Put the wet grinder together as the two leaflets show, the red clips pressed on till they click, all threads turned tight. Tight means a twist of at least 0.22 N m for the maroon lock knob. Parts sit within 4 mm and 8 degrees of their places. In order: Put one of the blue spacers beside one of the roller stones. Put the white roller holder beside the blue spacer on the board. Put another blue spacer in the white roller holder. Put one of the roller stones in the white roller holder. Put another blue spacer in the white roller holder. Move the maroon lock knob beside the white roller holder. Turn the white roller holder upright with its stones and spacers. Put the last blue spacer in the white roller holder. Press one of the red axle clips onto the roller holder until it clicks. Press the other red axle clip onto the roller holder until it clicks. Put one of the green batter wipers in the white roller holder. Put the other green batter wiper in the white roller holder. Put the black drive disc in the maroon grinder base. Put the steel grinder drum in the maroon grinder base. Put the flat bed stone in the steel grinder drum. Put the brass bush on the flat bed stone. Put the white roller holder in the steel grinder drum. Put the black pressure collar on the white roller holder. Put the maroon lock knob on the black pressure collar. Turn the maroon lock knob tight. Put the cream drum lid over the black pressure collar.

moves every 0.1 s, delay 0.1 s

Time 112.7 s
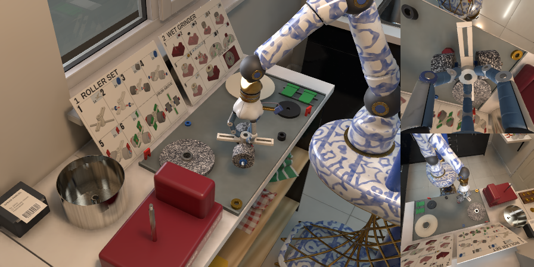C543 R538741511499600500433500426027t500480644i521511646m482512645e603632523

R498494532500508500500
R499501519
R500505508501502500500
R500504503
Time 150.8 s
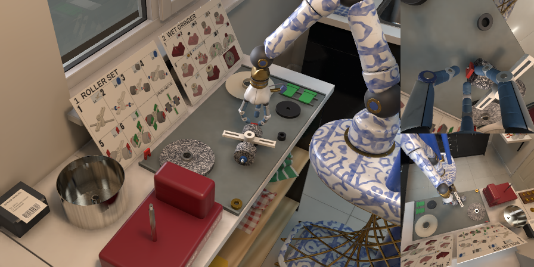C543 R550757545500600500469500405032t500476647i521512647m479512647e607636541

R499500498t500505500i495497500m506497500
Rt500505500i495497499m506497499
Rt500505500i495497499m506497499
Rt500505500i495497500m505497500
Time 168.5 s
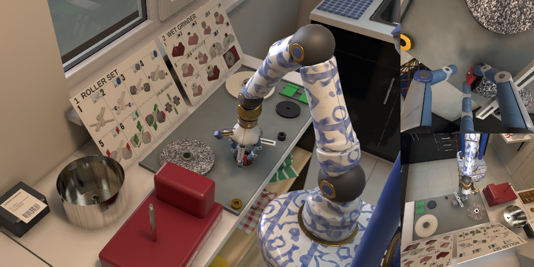C543 R536761502497600500530501596034t500470646i520511646m480510647e562633462

Ri496500498m506503499
Ri494499499m507502499
Ri499499501m501500499
Ri499500500
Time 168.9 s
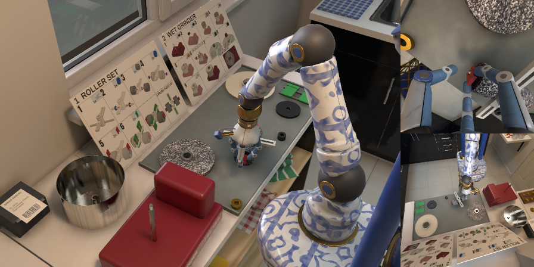C543 R536761502497600500530501595033t500470646i519511646m481511647e562633462

Ri500500499m499500500
Rt500499500i501501499m499501500
hold
Rt500501500
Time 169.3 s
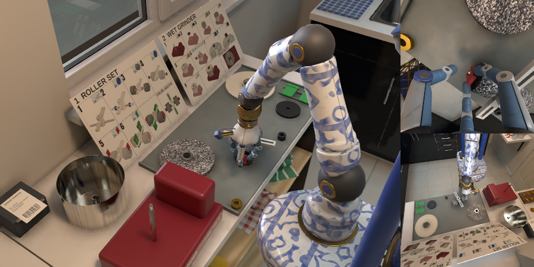C543 R536761502497600500530501596035t500470646i521511646m480510647e562633462

Rt500503500
Rm500502501
hold
hold
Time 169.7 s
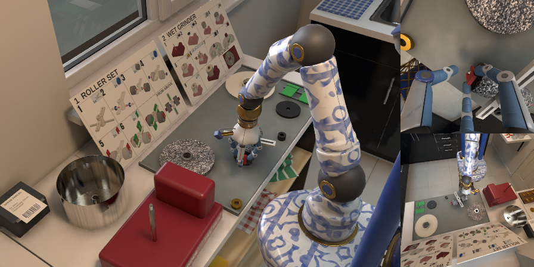C543 R536761502497600500530501596034t500472646i521512646m479511647e562633462

Rm500502500
hold
R500498500m500503500
R500493500
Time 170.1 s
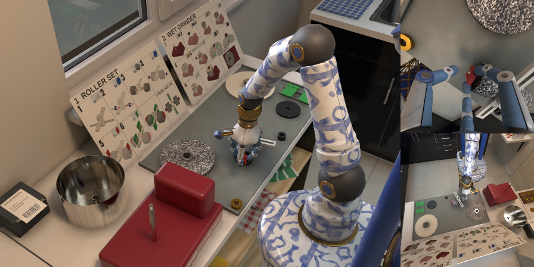C543 R536761502497600500530501596034t500472646i521512646m479511647e562633462

R500489500
R500488500
R500490500499499500500m499500500
Rm500499500
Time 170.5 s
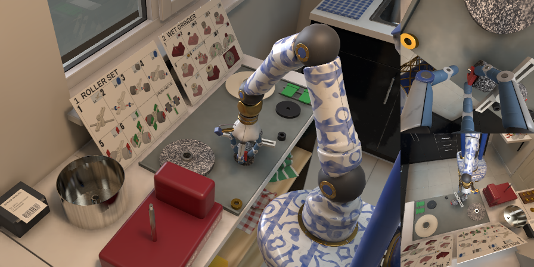C543 R536756502497600500529501596035t500472646i521512646m479513647e565631459

hold
Ri502502500m497501499
Ri503502500m496502499
Rt500502500i499499501m505497499
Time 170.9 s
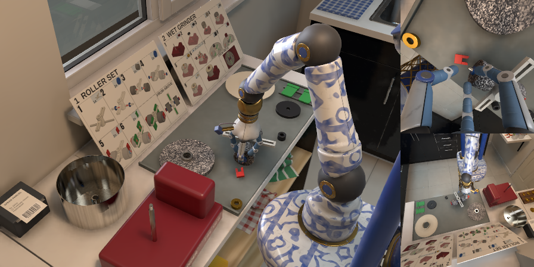C543 R536756502497600499529502596037t500472646i522513646m477513647e565631459

R500500501t500504500m504497500
R500500501500501500500
R501499501500501499500t500504500i496498500m504497500
R501499501t500504500i496498500m504497500
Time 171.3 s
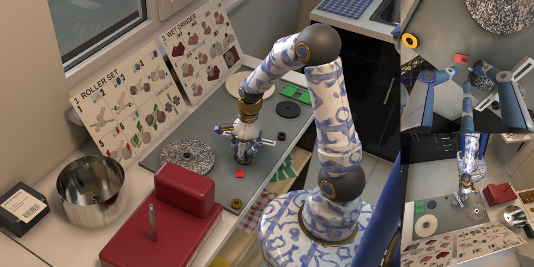C543 R536756502497600499530502596030t500476646i521512647m481511647e565631459

R500500501501501499500t500504500i496498500m504497500
R500500501t500504500i496498500m505498500
Rt500504500i496498500m505498500
R501499501500500499500t500504500i496498500m505498500
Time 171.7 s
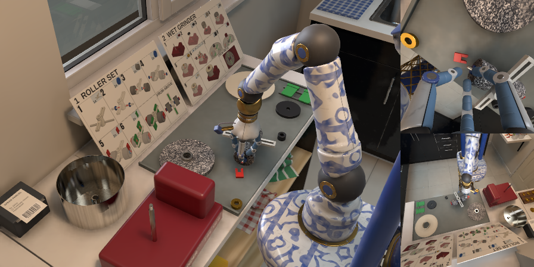C543 R536756502499600500530500595019t500481646i516509647m486508647e564631459

Rt500504501i495497500m505497500
Rt500504501i495497500m505497500
Rt500505500i495497500m505497500
Rt500506500i495497500m505497500
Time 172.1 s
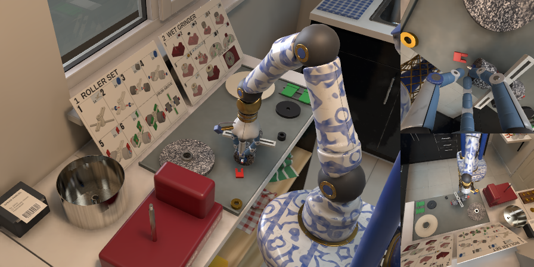C543 R536756503499600500530500595008t500486647i511506647m492505647e564631459

Rt500506500i495497500
Rt500505500i495497500
R500500501t500504499i497498499m502498499
Rt500509495i488493492m512493492
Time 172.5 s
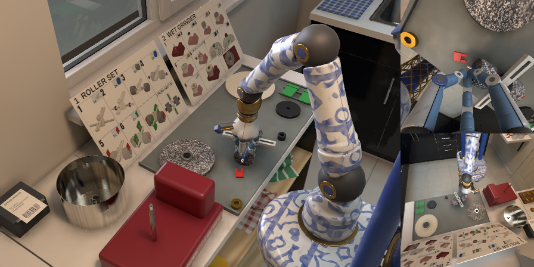C543 R536756503499600500530500595000t500491648i508504648m494504648e564631459

Rt500505497i493496496m507496496
hold
Ri494497497
hold
R500499500
R500494500
R500487500i494497497
R501480499m506496496
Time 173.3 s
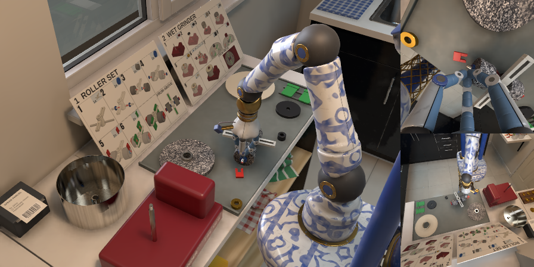C543 R536755503499600500530500595000t500492647i507503647m494503648e564631458

R500476500t500504498i495497497
R500480500
R500486501
hold
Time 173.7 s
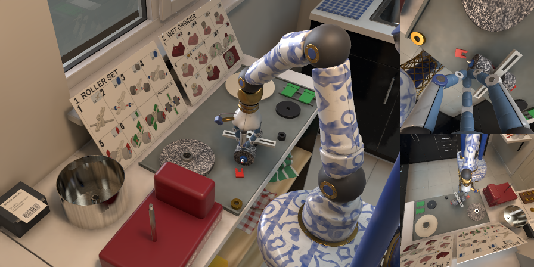C543 R536746503499600500530500595000t500492647i507503647m494503647e568628453

R499498500
hold
hold
Rm505497497
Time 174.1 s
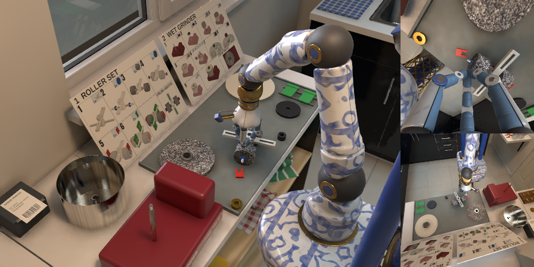C543 R536745503499600500530500595000t500492647i507503647m494503647e569628452

B500496500
B500491500
R501500501 B500484500
Rt500503498 B500478500
B500472500
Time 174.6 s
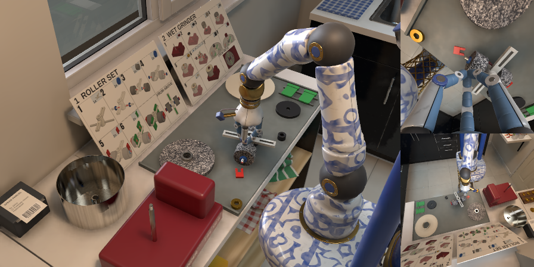C543 R539745507500600500530500595000t500492647i507503647m494503647e572628458

B500467500
B500461500
Rt500504498i496497497 B500457500
B500453500
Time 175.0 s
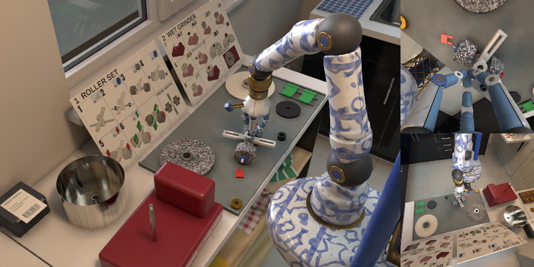C543 R546745517500600500530500595000t500491647i507503647m494503647e578628467

B500449500
B500446500
B500443500
B500442500
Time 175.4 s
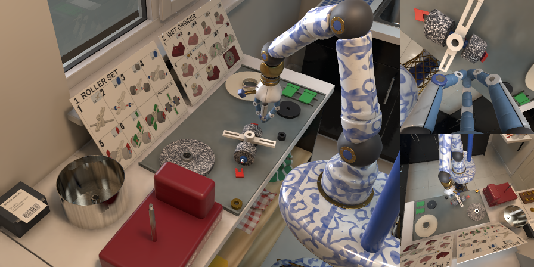C543 R557745535500600500530500595000t500491647i507503647m494503647e590628485

B500441500
B500441500
B500441500
B500443500
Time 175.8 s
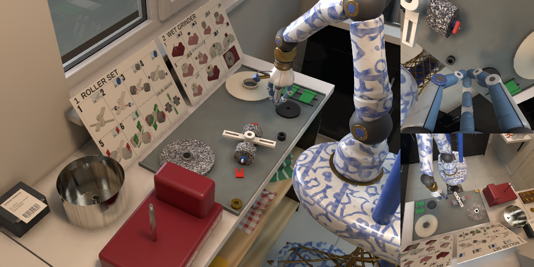C543 R571745557500600500530500595000t500491647i507503647m494503647e604628506

B501445500
B501447500
Rt500503498m505498497 B500450500
B500453500
